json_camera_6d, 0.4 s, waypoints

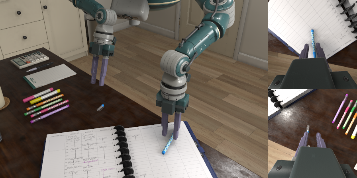R -132 -28 986, -16 97 20, -89 -23 40, 24. L 107 130 799, 2 85 53, -89 -23 40, 22. Camera 595, -2 -85 -53
{"right": {"position": [-0.132, -0.028, 0.986], "rotation": [-0.430, 0.115, -0.895, -0.889, -0.227, 0.398], "gripper": 0.024}, "left": {"position": [0.107, 0.130, 0.799], "rotation": [-0.457, 0.475, -0.752, -0.889, -0.226, 0.397], "gripper": 0.022}}

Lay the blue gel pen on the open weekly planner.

{"right": {"position": [-0.132, -0.028, 0.986], "rotation": [-0.431, 0.114, -0.895, -0.888, -0.227, 0.399], "gripper": 0.024}, "left": {"position": [0.124, 0.086, 0.772], "rotation": [-0.457, 0.476, -0.751, -0.889, -0.226, 0.398], "gripper": 0.022}}
